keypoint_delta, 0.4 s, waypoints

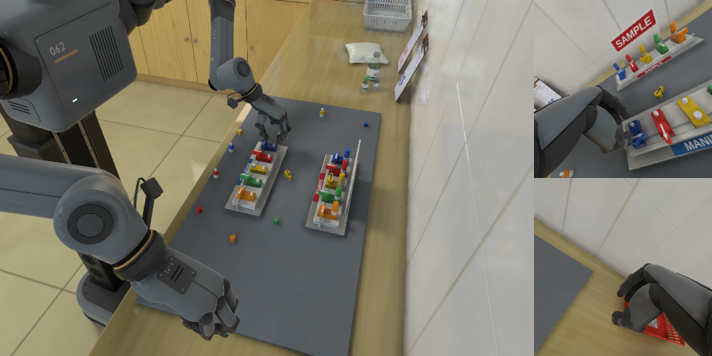R -86 503 247, 1 100 0, 93 -1 -37, 28, tips 17 24 123, 25 68 125, 6 69 124, -13 40 67. L 16 677 894, 0 100 -1, -99 0 11, 23, tips 17 -28 122, 25 -68 125, 6 -68 124, -13 -40 67. Base. Camera 755, 0 69 72, 100 0 0

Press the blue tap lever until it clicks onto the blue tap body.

R504501501495500501504500497t500500500i500500500m500500500r500500500 L503504497492499501510499502t499508502i500498500m500498500r500500500 B500500500
